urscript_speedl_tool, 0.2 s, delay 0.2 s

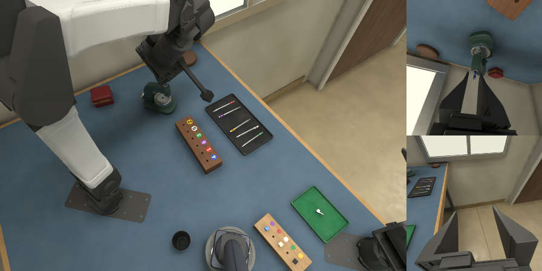R 464 470 265, -35 34 87, 88 -18 43, 75. L -106 479 463, -43 79 43, -70 1 -71, 23. Camera 1349, -1 85 53, 100 1 0

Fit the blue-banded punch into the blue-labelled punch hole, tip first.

speedl(in_tool([0.000, 0.000, 0.000, 0.00, 0.00, 0.00]), a=5) # right
rq_move(0) # right
speedl(in_tool([0.004, 0.006, -0.012, -0.02, 0.00, -0.01]), a=5) # left
rq_move(176) # left
